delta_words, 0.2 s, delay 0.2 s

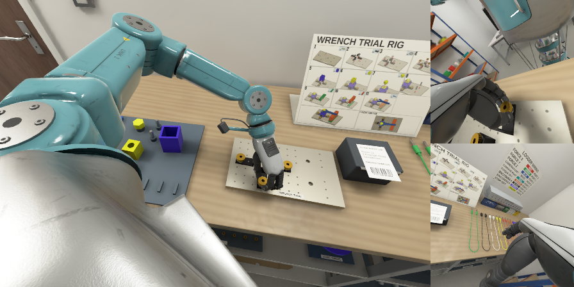R 549 174 21, 0 100 1, 76 -1 64, 96, tips 15 -12 123, 21 106 124, 4 106 125. L 132 478 273, 2 100 -4, -47 5 88, 19, tips 15 -29 124, 24 -64 125, 6 -63 125. Base. Head 50 50. Camera 518, 0 76 65, 100 0 0

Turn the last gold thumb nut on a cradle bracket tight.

R right 0t500500500m500500500 L left 1 near 2 cw 53 close 15t502478493i498510497m500511495 B500500500 E499500
